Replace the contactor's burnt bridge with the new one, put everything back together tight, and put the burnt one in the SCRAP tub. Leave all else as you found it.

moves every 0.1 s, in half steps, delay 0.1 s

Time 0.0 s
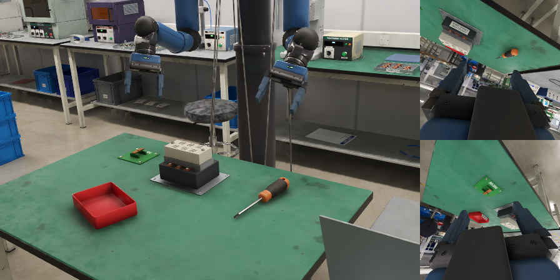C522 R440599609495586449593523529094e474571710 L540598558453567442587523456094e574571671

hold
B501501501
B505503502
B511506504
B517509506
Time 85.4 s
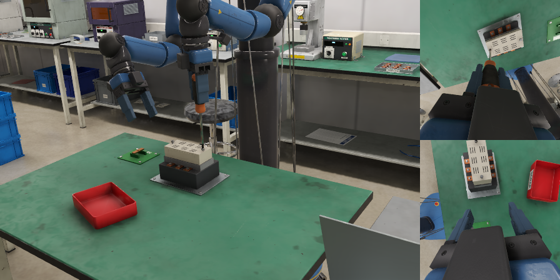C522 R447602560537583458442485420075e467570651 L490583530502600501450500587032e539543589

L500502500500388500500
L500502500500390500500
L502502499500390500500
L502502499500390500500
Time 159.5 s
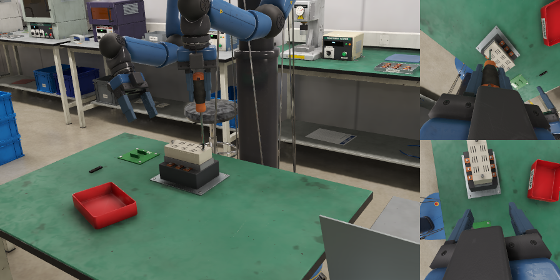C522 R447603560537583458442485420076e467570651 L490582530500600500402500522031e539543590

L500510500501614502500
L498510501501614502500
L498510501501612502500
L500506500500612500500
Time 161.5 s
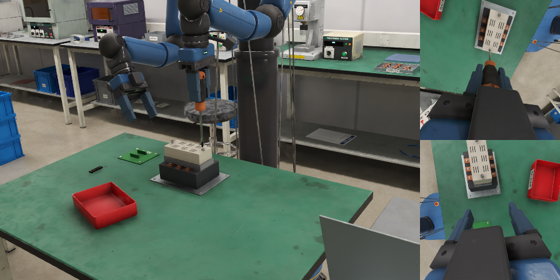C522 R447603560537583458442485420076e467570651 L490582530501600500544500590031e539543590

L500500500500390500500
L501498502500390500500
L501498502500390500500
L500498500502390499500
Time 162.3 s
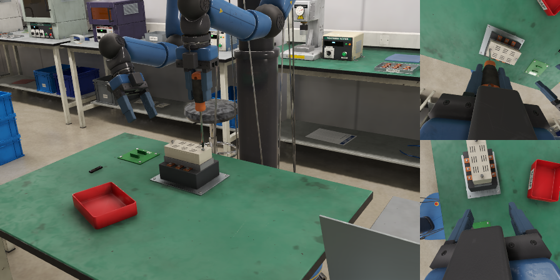C522 R447603560537583458442485420076e467570651 L490582530500600501403500524031e539543589

L500500500500390500500
L501500502500398500500
L501498502500436500500
L500498500500476500500
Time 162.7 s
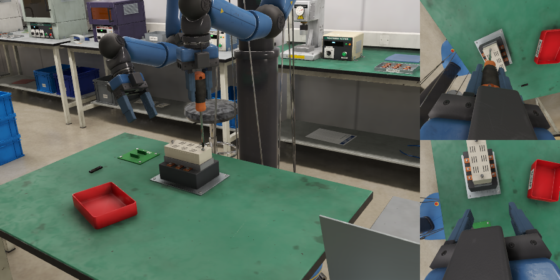C522 R447603560537583458442485420076e467570651 L490582530499600501408500460031e539543589

hold
hold
L498498501498454501500
L498498501498408501500
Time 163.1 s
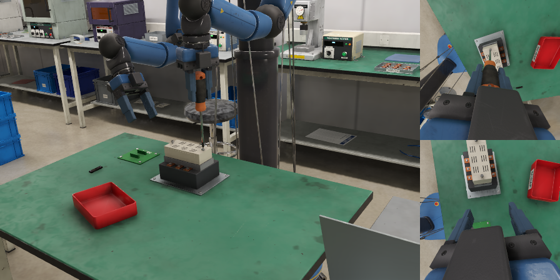C522 R447603560537583458442485420076e467570651 L490582530499600501413500451031e540543589

L501498502498392501500
L501498502500390500500
L500500500500390500500
L500500500500398500500
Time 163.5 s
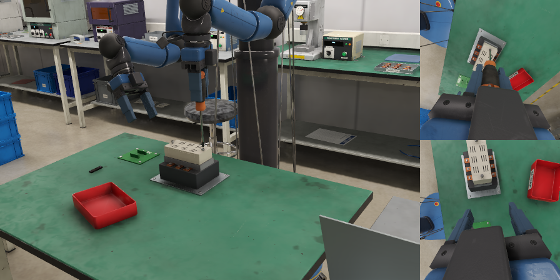C522 R447603560537583458442485420076e467570651 L490582530499600499476499403031e540544590

L500506500500436500500
L500512500500486500500
L501510502500542500500
L501504502499588498500
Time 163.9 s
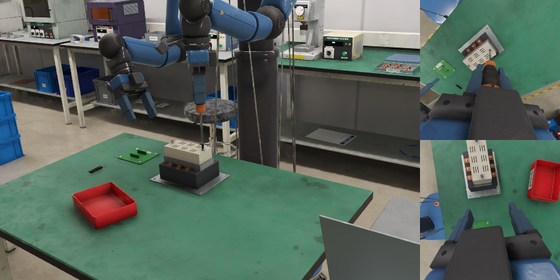C522 R447603560537583458442485420076e467570651 L490583530499600499507499400032e540544591

L501502502499608498500
L500502500500610500500
L502502499502610499500
L500502500502610499500
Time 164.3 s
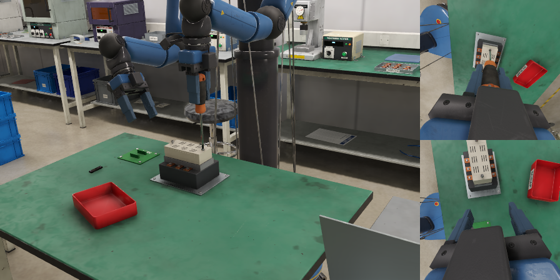C522 R447603560537583458442485420076e467570651 L490583531498600500434499425031e540545591

L500502500500610500500
L501502502500610500500
L501502502500610500500
L500502500500610500500
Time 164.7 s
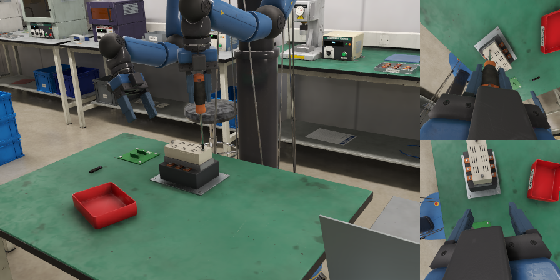C522 R447603560537583458442485420076e467570651 L490583531499600501400499509031e540544590

L500502500502610499500
L500502500502610499500
L501502502500612500500
L501502502500612500500
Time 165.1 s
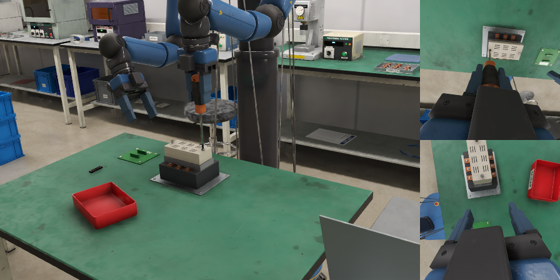C522 R447603560537583458442485420076e467570651 L490583530501600501432500573031e539543590

L500502500502610499500
L500502500502610499500
L501502502502610499500
L501502502502610499500
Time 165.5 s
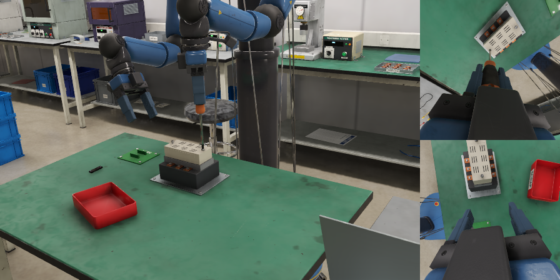C522 R447603560537583458442485420076e467570651 L490583530502600500509500600031e539543590

L501502502502610499500
L501502502502610499500
L501502502502610499500
L501502502501600497500
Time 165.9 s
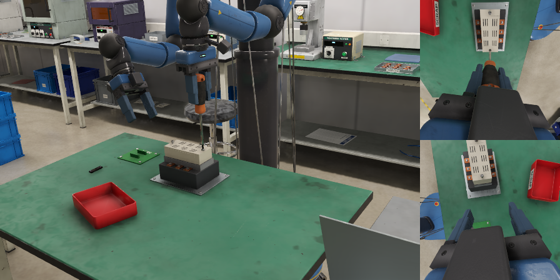C522 R447603560537583458442485420076e467570651 L490583530502600499580499561031e539544590

L501494502500548500500
L501488502500488500500
L501488502502436499500
L501494502500404500500
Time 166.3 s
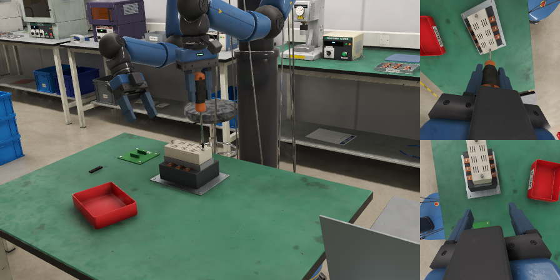C522 R447603560537583458442485420076e467570651 L490582530502600498590499544031e539544590

L500498500500392500500
L500498500500390500500
L500498500500390500500
L500498500498390501500
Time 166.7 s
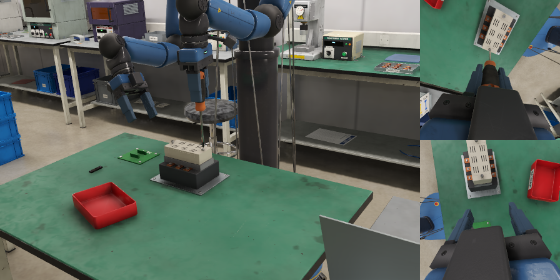C522 R447603560537583458442485420076e467570651 L490582530502600500530499596031e539543590

L500498500498390501500
L499500503500390500500
L499500503500390500500
L500498500500390500500
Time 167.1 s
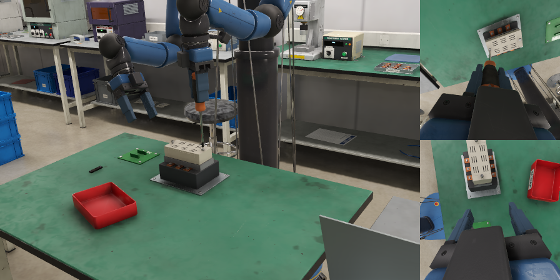C522 R447603560537583458442485420076e467570651 L490582531501600501441500580031e539543590

L500498500500390500500
L500498500498390501500
L500498500498390501500
L500498500501390502500
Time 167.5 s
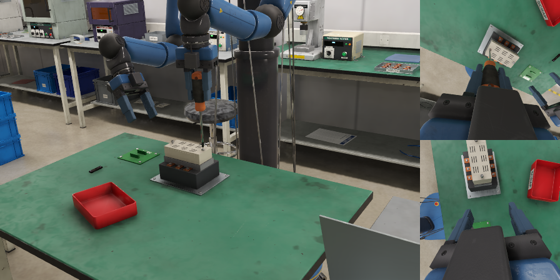C522 R447603560537583458442485420076e467570651 L490582531500600501402500520031e539543590

L500500500501390502500
L500500500500398500500
L500500500500436500500
L500498500500476500500
